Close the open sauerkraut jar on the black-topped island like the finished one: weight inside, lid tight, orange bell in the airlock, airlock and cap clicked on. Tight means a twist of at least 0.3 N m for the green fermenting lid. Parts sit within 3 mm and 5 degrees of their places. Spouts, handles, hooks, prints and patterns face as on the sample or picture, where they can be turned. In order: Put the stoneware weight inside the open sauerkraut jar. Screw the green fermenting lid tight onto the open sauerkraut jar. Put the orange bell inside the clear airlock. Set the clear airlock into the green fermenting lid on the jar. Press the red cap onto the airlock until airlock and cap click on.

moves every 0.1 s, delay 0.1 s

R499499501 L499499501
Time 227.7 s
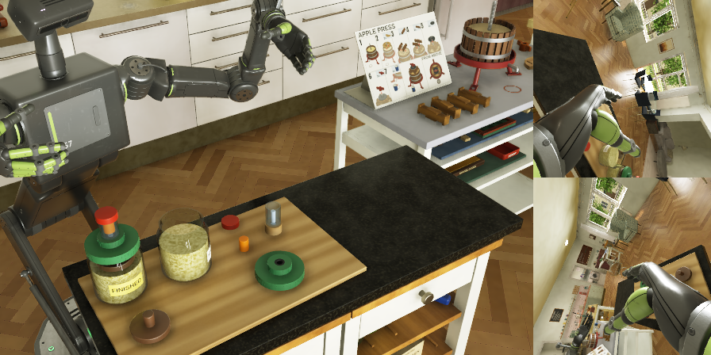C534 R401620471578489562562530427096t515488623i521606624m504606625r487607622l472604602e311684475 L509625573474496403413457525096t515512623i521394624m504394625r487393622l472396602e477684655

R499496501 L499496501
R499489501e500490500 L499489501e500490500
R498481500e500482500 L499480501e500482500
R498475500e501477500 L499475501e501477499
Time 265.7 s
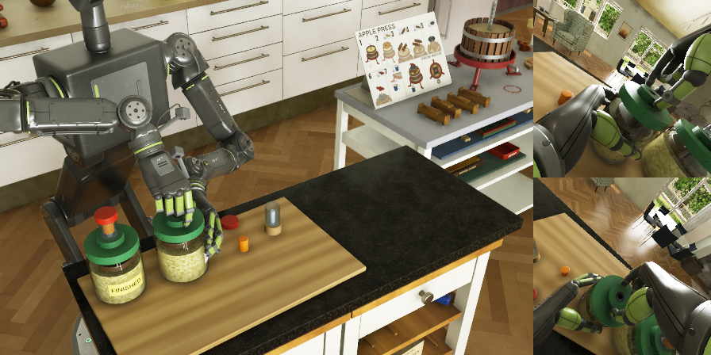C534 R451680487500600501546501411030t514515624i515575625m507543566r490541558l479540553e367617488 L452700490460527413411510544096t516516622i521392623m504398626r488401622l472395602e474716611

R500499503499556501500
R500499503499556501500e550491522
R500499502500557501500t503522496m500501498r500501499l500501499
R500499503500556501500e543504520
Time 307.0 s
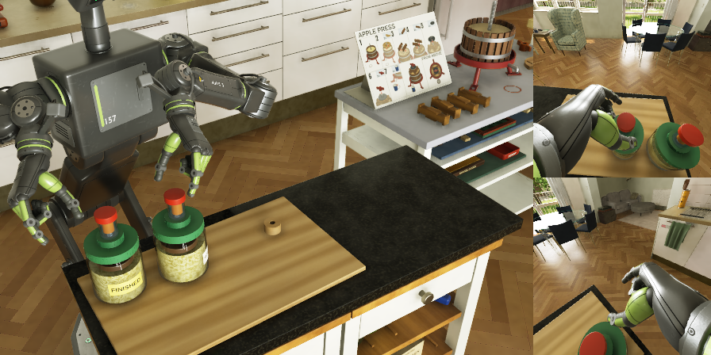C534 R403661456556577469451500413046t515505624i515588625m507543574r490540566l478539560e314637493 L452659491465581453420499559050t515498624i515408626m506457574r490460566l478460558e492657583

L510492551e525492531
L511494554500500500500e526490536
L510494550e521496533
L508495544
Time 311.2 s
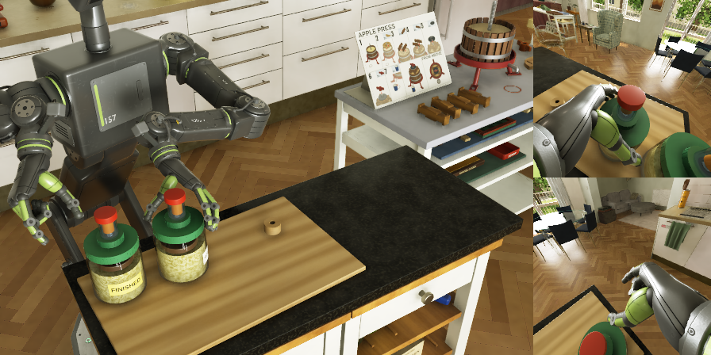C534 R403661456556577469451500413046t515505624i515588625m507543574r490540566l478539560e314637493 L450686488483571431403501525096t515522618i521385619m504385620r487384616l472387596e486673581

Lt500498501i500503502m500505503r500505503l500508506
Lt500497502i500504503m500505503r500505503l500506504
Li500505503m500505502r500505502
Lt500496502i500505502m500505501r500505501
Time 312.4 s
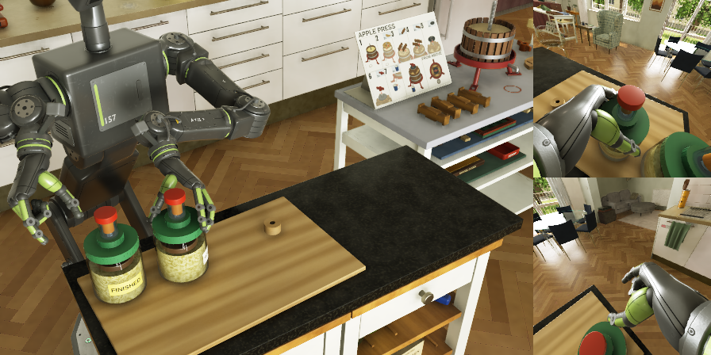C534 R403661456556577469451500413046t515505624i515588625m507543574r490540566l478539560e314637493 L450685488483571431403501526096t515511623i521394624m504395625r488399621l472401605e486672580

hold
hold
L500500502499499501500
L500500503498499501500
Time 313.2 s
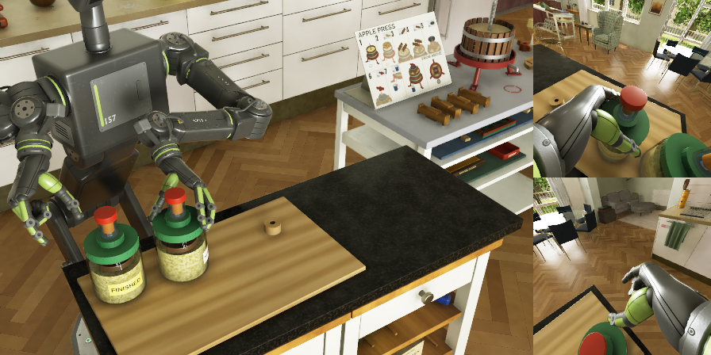C534 R403662456556577469451500413046t515505624i515588625m507543574r490540566l478539560e314637493 L451685490482565426403501525096t516512623i522396625m503396626r487400622l472401605e489675585

L501497507496500501500e504503505
L500497497503500499500
L499498495504500499500
Lt501477504i499509502
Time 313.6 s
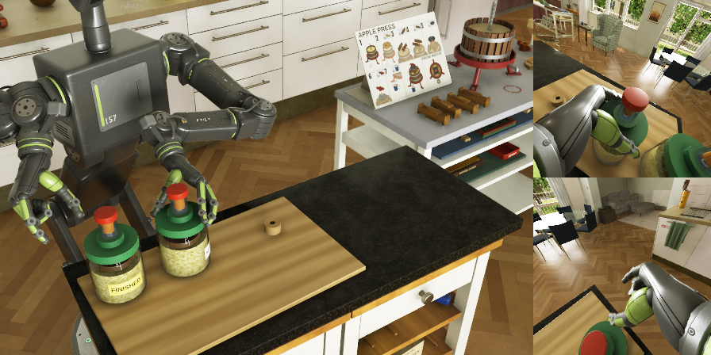C534 R404661456556577469451500413046t515505624i515588625m507543574r490540566l478539560e314637493 L451685492481562424403501525096t513513623i522398625m503396626r487401622l472401605e489676585

hold
Lt502477505
Lt502483504i499506502m501505501r501502500
Lt500494502i500502501m500502500r500501500
Lt500501500i500499500m500499500r500499500
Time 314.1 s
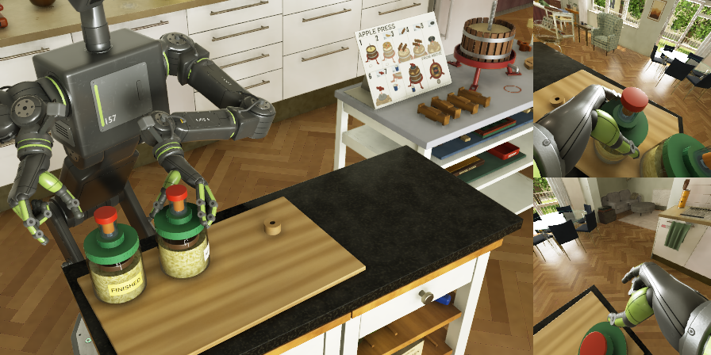C534 R403661456556577469451500413046t515505624i515588625m507543574r490540566l478539560e314637493 L451685491481563425403501525096t513514622i522397625m503396626r487400621l472401605e489675585

Lt500502499i500497499m500497499r500497500l500497499
Lt500503499i500495498m500495498r500497500l500496498
Lt501511494i500484491m500484491r500482493l500485490
Lt503517489i499484490m501487491r500480490l499482486
Lt502512492i500486491m501488492r501484491
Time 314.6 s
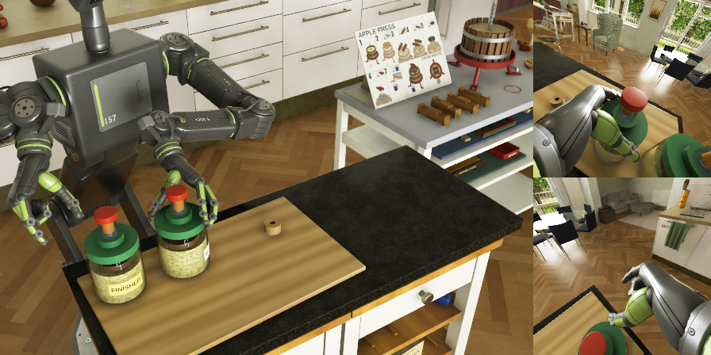C534 R403661456556577469451500413046t515505624i515588625m507543574r490540566l478539560e314637493 L451685491481563425403501525096t513519620i522391623m503389622r487393620l472395602e489675585

Lt502504497i500493494r501492495
Lt499500499
Lt500499499i500499498
L501502503498502500500t500499500
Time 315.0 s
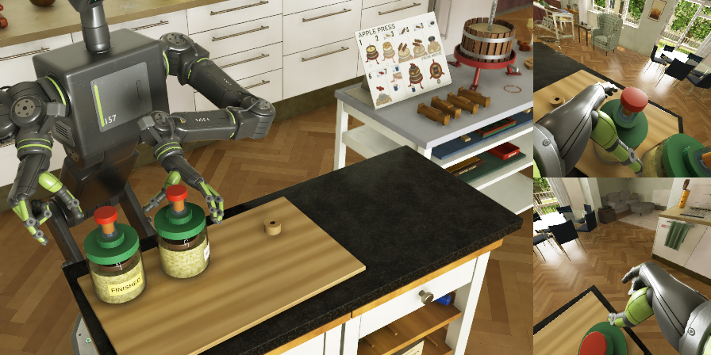C534 R403661456556577469451500413046t515505624i515588625m507543574r490540566l478539560e314637493 L451685491481563425403501525096t515530613i521377614m504377615r488377611l471383592e489675585

L502506505495505501500l500498498
L505511507491508502500
L506515508487510502500
L505518507486512502500
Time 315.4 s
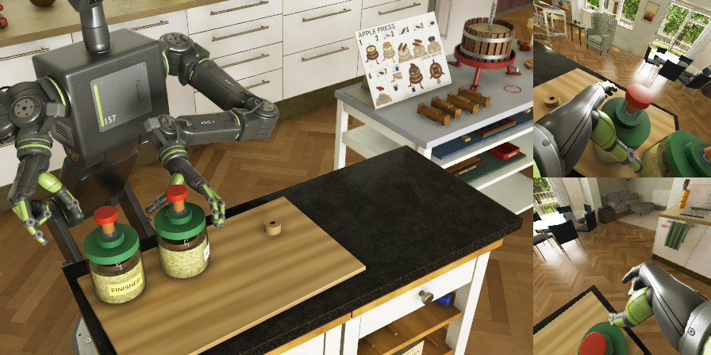C534 R403661456556577469451500413046t515505624i515588625m507543574r490540566l478539560e314637493 L452687492475557422405502532096t515529613i521377613m504377615r488376611l471381591e492679590

L503517505486513502500e510519533
L502517502486512503500e505519529
L501517500487511503500
L500514500490509502500
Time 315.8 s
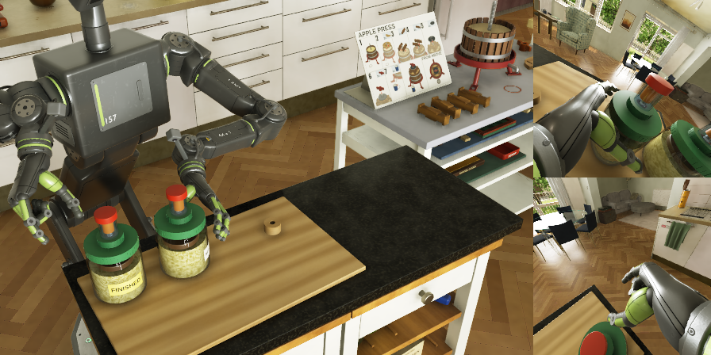C534 R403661456556577469451500413046t515505624i515588625m507543574r490540566l478539560e314637493 L453696494457537418413507549096t515529613i521377613m504377615r488376611l471381590e496691607

L500508500493507501500
L500503501
hold
L499498501499500500500
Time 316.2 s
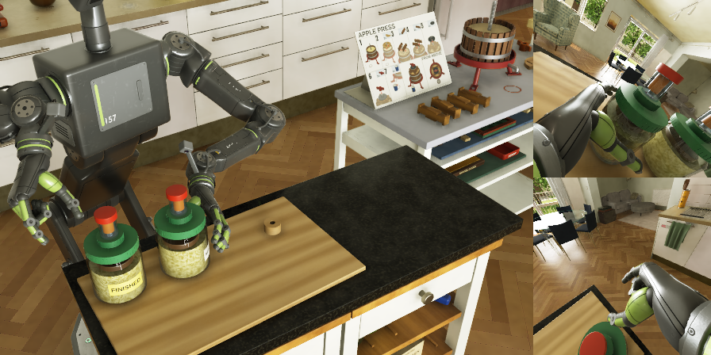C534 R403661456556577469451500413046t515505624i515588625m507543574r490540566l478539560e314637493 L452699493450530419417510555096t515529613i521377613m504377615r488376611l471381590e496694610

L500498501t500496503i500504504m500505504r500506504l501505505
Lt500495503i500504503
Li500505504m500506504r500506504l500505505
Li500506504m500506504r500505503l500505504
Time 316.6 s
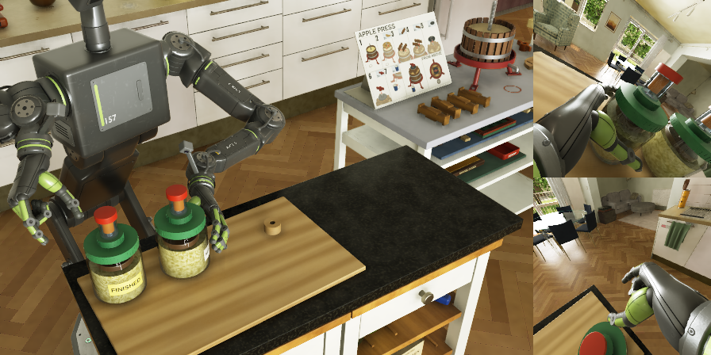C534 R403661456556577469451500413046t515505624i515588625m507543574r490540566l478539560e314637493 L452699493450529419417511555096t515526615i521381616m504381618r488382614l472385594e495694610

Lt500499501m500506504r500505503l500505504
Lt500498501i500506503m500505503r500505503l500505503
Lt500497502i500506503m500506503r500504503l500504503
Lt500496503m500506503r500504503l500505503
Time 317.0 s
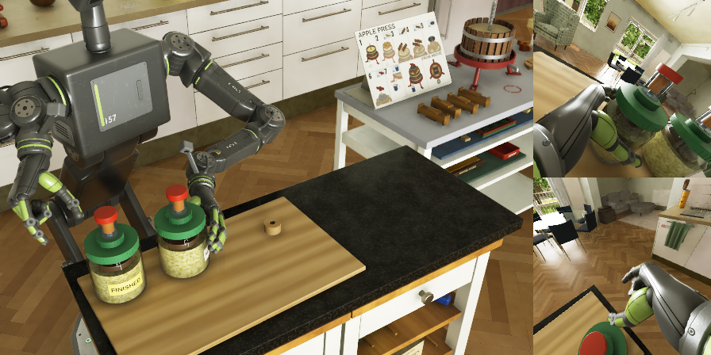C534 R403661456556577469451500413046t515505624i515588625m507543574r490540566l478539560e314637493 L452699493450529419417511555096t515523617i521386619m504387622r488387618l472391599e495694610

Lt500496502i500503502m500505502r500505503l500504503
Lt500496502i500503502m500505501r500506502l500504503
Lt500494503i500503502m500505500r500506501
Li500499500m500506501r499505500l500503502
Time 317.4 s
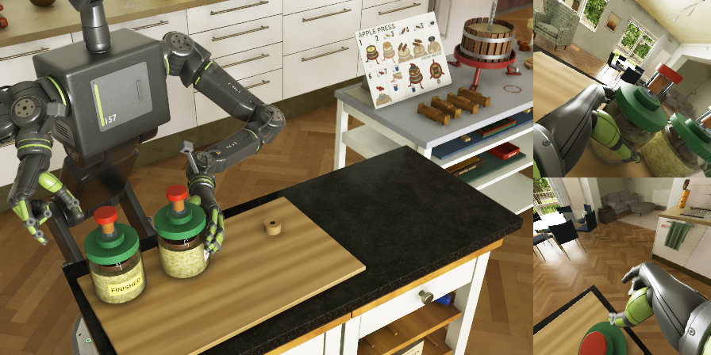C534 R403661456556577469451500413046t515505624i515588625m507543574r490540566l478539560e314637493 L452699493450529419417511555096t515518620i521391622m504394625r488393621l472396602e495694610

Lt500495502m500501500r499505500
Lt500487503i500508503m500504501l500502501
Lt501473504i499517505m500509501
Lt501462503i499524505m500514501r501506501
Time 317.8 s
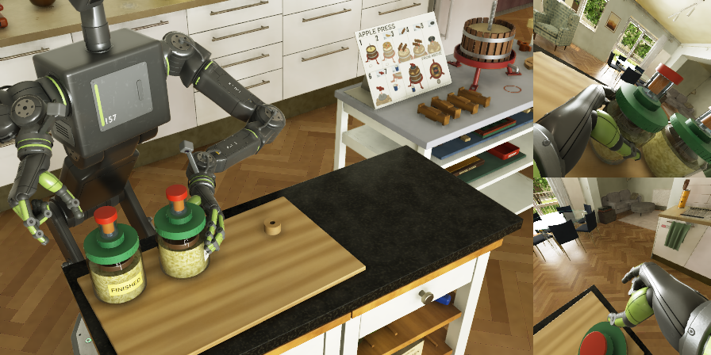C534 R403661456556577469451500413046t515505624i515588625m507543574r490540566l478539560e314637493 L452699493449529419417511555096t515515622i521390622m504395625r487399621l472399604e496694611

Lm500515501r501507501
hold
Li500520505
Lr500507501
L500499501
Lt499464502i500523505m500516501
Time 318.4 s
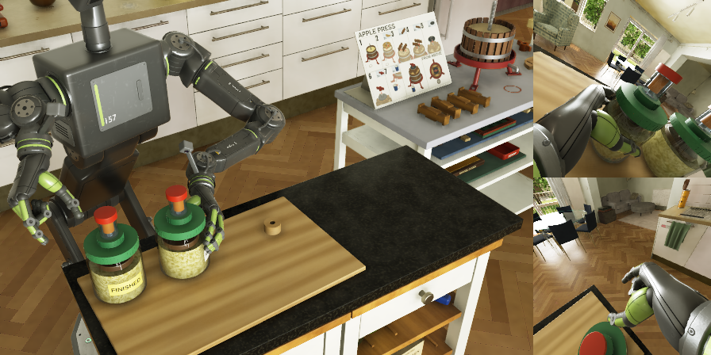C534 R403661456556577469451500413046t515505624i515588625m507543574r490540566l478539560e314637493 L452699493449529419417511555096t516512623i521392623m504395625r487399621l472400604e496694611

L500497501
L500496501
L500493501498500501500
L500490501496500501500
L500488502493500501500
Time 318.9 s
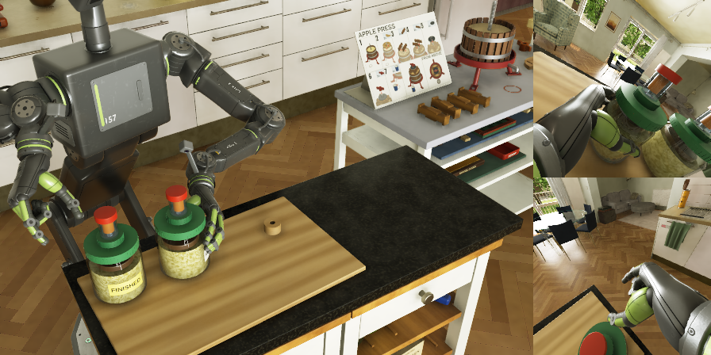C534 R403661456556577469451500413046t515505624i515588625m507543574r490540566l478539560e314637493 L452698493449528419417510555096t514512623i520393623m503395625r487399621l472400604e495695611

L499488503491500501500
L499489503491500501500t505464503m502518501r502510502e487519506
L499491503492500501500t507464503e486519505
L500492503495500501500
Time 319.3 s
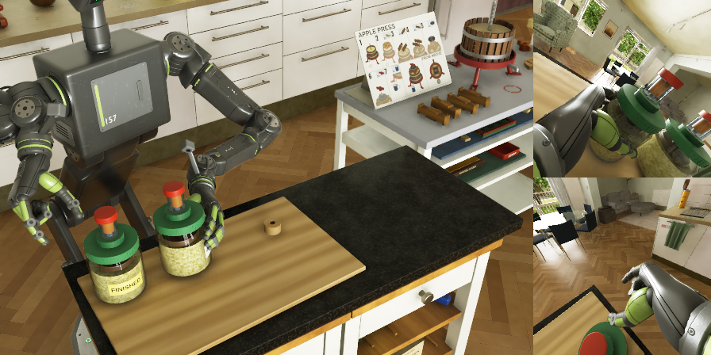C534 R403661456556577469451500413046t515505624i515588625m507543574r490540566l478539560e314637493 L452695493449518416417515554096t510512622i520393623m503395625r486397621l472400604e490702614

L500494502
Lt508464503r501510502
L500497502499500500500
hold
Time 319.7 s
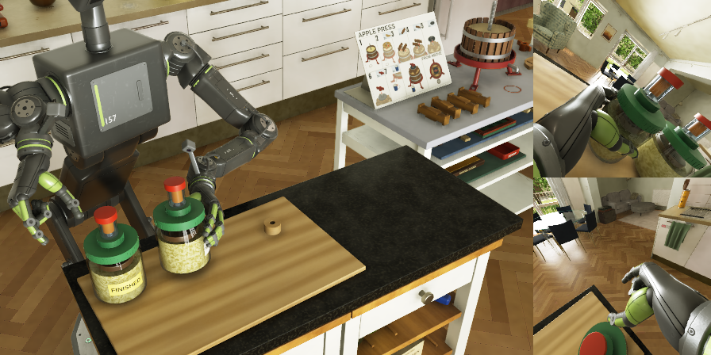C534 R403661456556577469451500413046t515505624i515588625m507543574r490540566l478539560e314637493 L452694493449516416417516553096t511512622i520393623m503395625r486398621l472400604e490703614

hold
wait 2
L499496502
L499495502t507464503i500522505m501517501
hold
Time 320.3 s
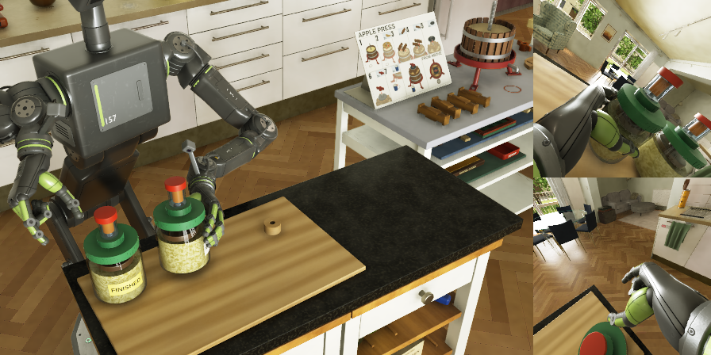C534 R403661456556577469451500413046t515505624i515588625m507543574r490540566l478539560e314637493 L452694493449516415417516553096t512512622i520393623m503395625r486398621l472400604e490703614

hold
hold
L500497502499500504500e493508501
L500498502498501508500e487515503
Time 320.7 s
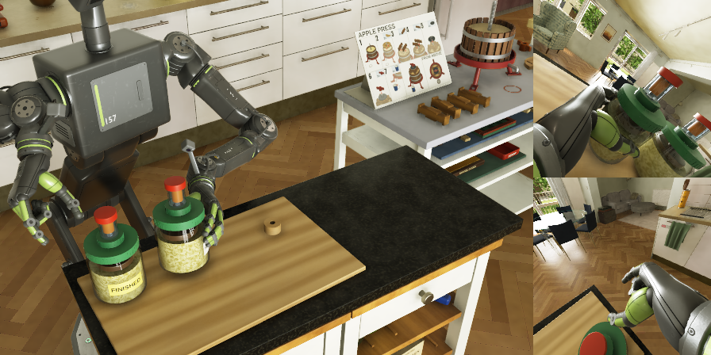C534 R403661456556577469451500413046t515505624i515588625m507543574r490540566l478539560e314637493 L452694493449516415417516553096t513512622i520393623m502395625r486399622l472400604e490703614

L500499502497501507500
L500499502496500504500e485515504
L500498502499500501500
L500498502503500499500e501499498
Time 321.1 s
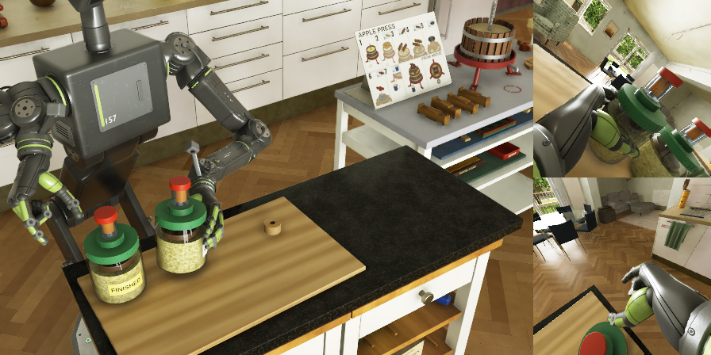C534 R403661456556577469451500413046t515505624i515588625m507543574r490540566l478539560e314637493 L452694493447509416416511553096t513512622i520393623m502395625r486399622l472400604e485709616

L500496502502500498500e503497497
hold
hold
Lt507465503i500523505m502517501r501509502
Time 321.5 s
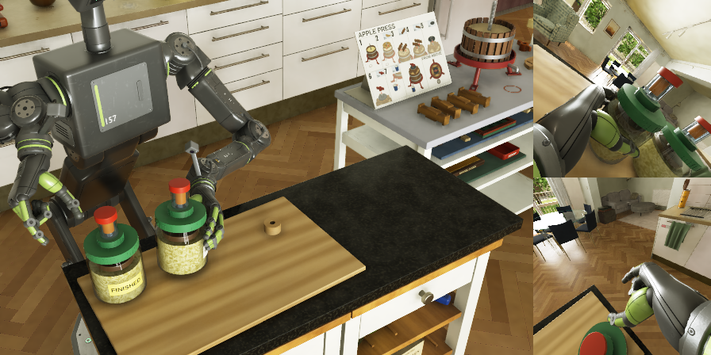C534 R403661456556577469451500413046t515505624i515588625m507543574r490540566l478539560e314637493 L452695493447512416416511554096t513512622i520393623m502395625r486399622l472400604e485709615

L500496502500500501500
L500496502500500504500
L500497502501500506500
L500498502502500502500
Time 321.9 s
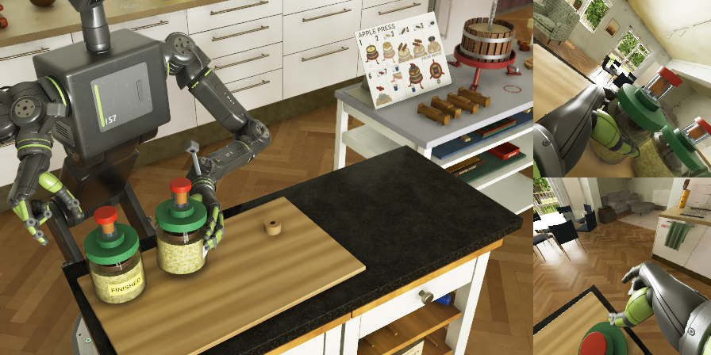C534 R403661456556577469451500413046t515505624i515588625m507543574r490540566l478539560e314637493 L452695493447512416416508554096t514512622i520393623m502395625r486399622l472400604e485709615

L500498502503500496500
L500499502504500494500
L499500502504500494500t505465503m503517501r501508501
L500499502502500496500
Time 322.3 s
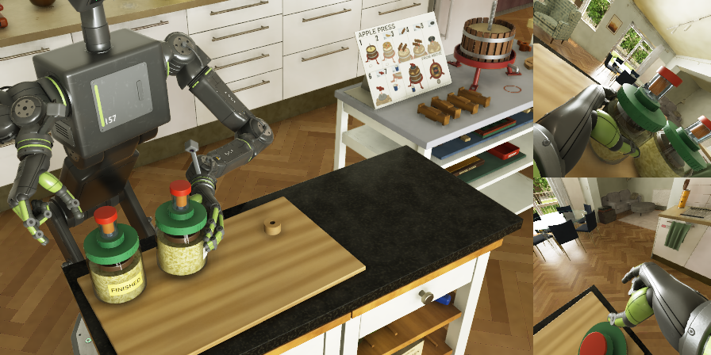C534 R403661456556577469451500413046t515505624i515588625m507543574r490540566l478539560e314637493 L452696493448517417416508554096t514512622i519393623m502395625r486399622l472400604e487706614

L500499502501500498500
hold
hold
Lt504466503
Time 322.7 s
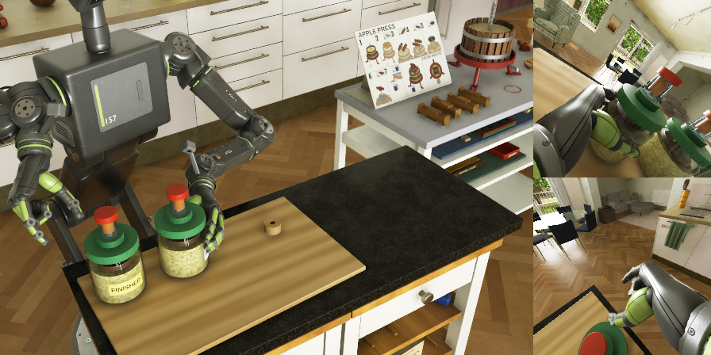C534 R403661456556577469451500413046t515505624i515588625m507543574r490540566l478539560e314637493 L452697493449522417417510554096t514512622i520393623m503395625r486399622l472400604e489705614

hold
hold
L499498502
L499499502
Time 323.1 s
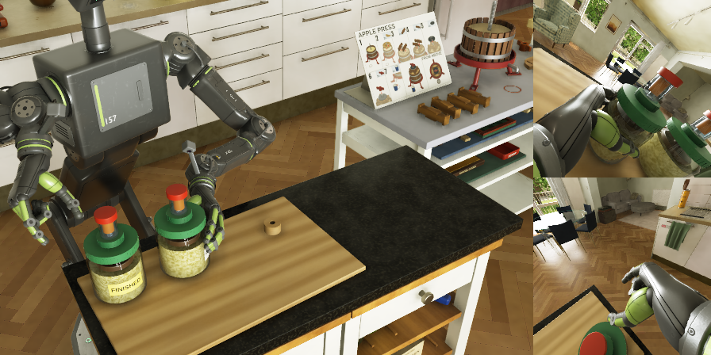C534 R403661456556577469451500413046t515505624i515588625m507543574r490540566l478539560e314637493 L452697493449522417417510554096t513512622i520393623m503395625r486399622l472400604e488705614

L500499502
L500500502t504474504i500517504m502513501r501507501
Lt501492503i500506502m501504501r500502501
L500499502500500500500t499501500i500499499m500499500r500499500l500499499
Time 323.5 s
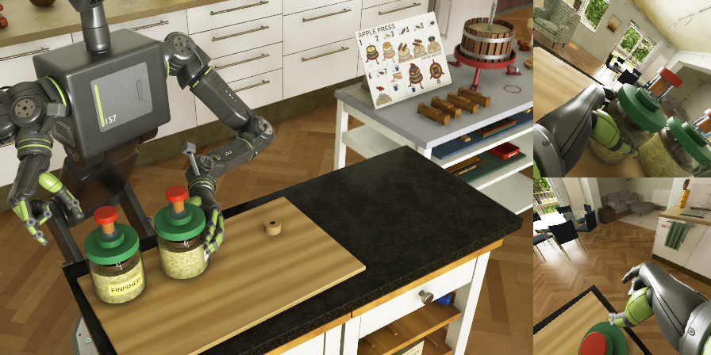C534 R403661456556577469451500413046t515505624i515588625m507543574r490540566l478539560e314637493 L452698493449522417417510554096t513513622i520393623m503395625r486399622l472400604e488706614

Lt500501500i500496498m500496499r500496500l500497498
Lt500502499i500494496m500494497r500495500l500494497
Lt502510495i501486491m501484490r501484492l500485490
Lt505516490i501486491m501488492r501487493l500488491
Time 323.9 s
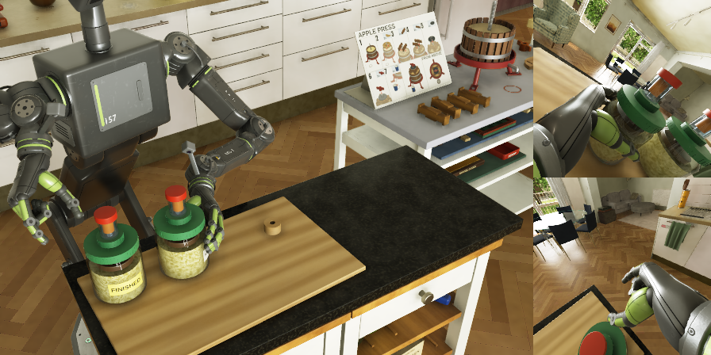C534 R403661456556577469451500413046t515505624i515588625m507543574r490540566l478539560e314637493 L452698493448522417417510554096t512517621i520390621m503392624r486395622l472396602e488705614

Lt503510493i501493496m501491494r502491494l501493495
Lt501503497r501494496l500496496
Lt498499500l499496496
Lt499498500
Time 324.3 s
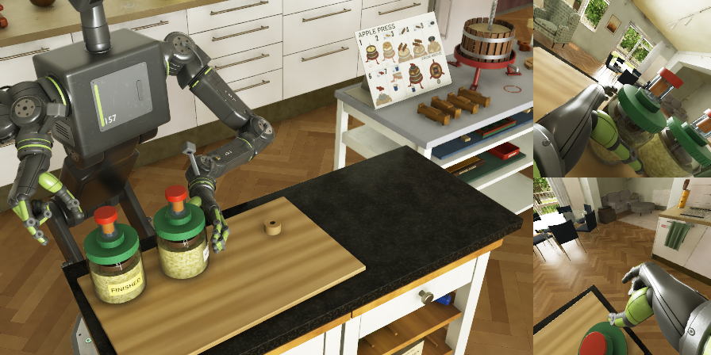C534 R403661456556577469451500413046t515505624i515588625m507543574r490540566l478539560e314637493 L452698493448522417417510554096t516529614i521378614m504379616r487381614l472385594e488705614

Lt500499500
hold
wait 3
L500500501
hold
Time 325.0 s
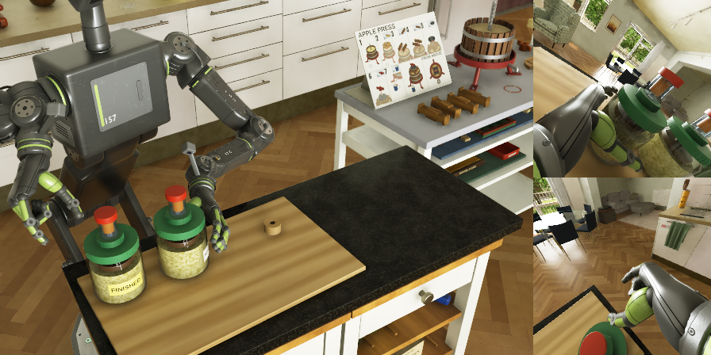C534 R403661456556577469451500413046t515505624i515588625m507543574r490540566l478539560e314637493 L452698493449522417417510554096t515528614i521379615m504378616r487379612l471382591e488706614

hold
hold
L503497506e505496503
L507496512e509494509
L513493521
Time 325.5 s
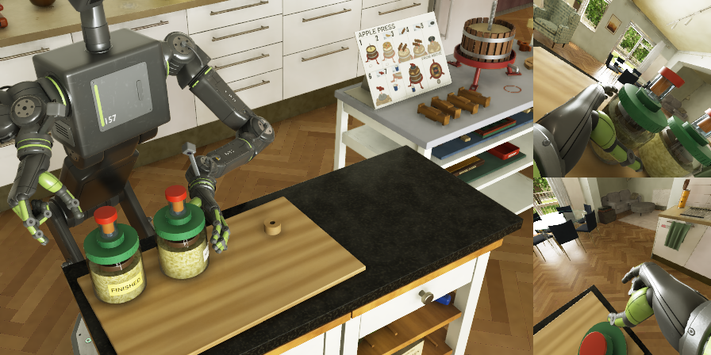C534 R403661456556577469451500413046t515505624i515588625m507543574r490540566l478539560e314637493 L452698494449522417417510554096t515528614i521379615m504378616r487379612l471382591e488705615

L517491529
L522485536502500499500e524480533
L525480539506500498500e530466534
L523474536510500497500e533452528
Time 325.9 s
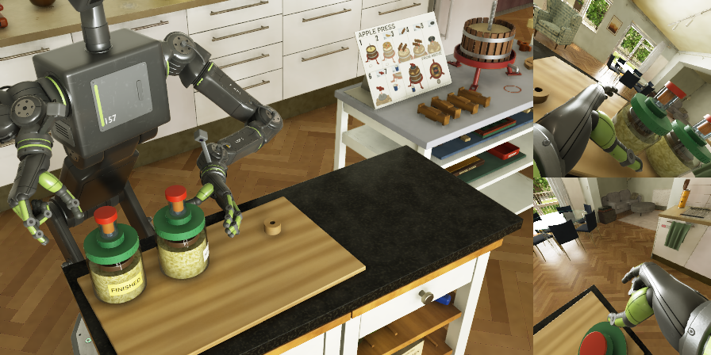C534 R403661456556577469451500413046t515505624i515588625m507543574r490540566l478539560e314637493 L460695505449523417416509554096t515528614i521379615m504378616r487379612l471382591e496700626

L520470531514500496500e531443519
L516471525517500495500
L513473521516501495500
L508480516512501496500
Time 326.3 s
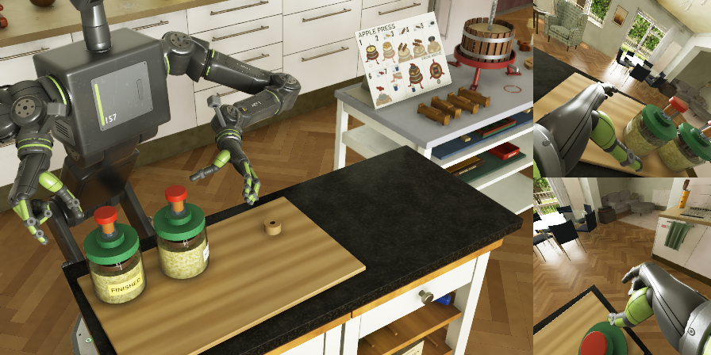C534 R403661456556577469451500413046t515505624i515588625m507543574r490540566l478539560e314637493 L470684518451542423416504555096t515528614i521379615m504378616r487379612l471382591e509678635

L505486511508500498500
L502493506
hold
hold
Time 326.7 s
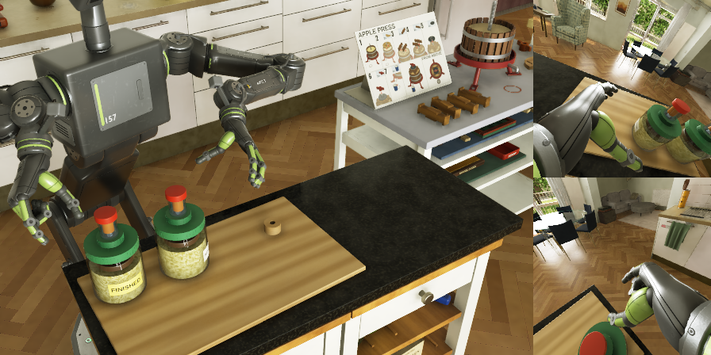C534 R403661456556577469451500413046t515505624i515588625m507543574r490540566l478539560e314637493 L472678523453553429417500555096t515528614i521379615m504378616r487379612l471382591e512667637

hold
L500499501
hold
hold
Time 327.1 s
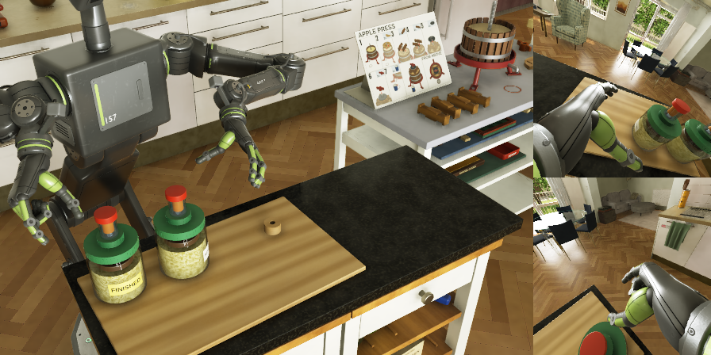C534 R403661456556577469451500413046t515505624i515588625m507543574r490540566l478539560e314637493 L472678523453553429417500555096t515528614i521379615m504378616r487379612l471382591e512667637

hold
hold
hold
hold
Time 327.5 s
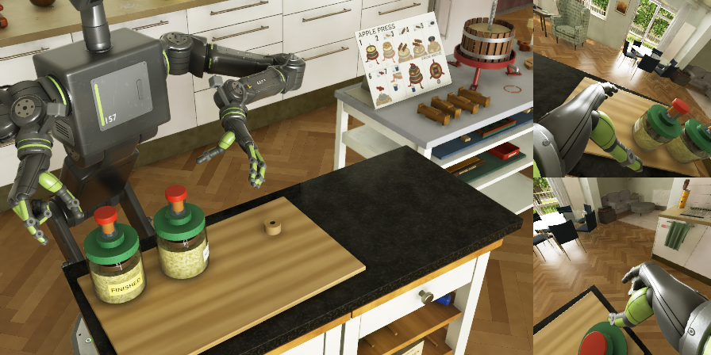C534 R403661456556577469451500413046t515505624i515588625m507543574r490540566l478539560e314637493 L473678523453553429417500555096t515528614i521379615m504378616r487379612l471382591e512667637

done
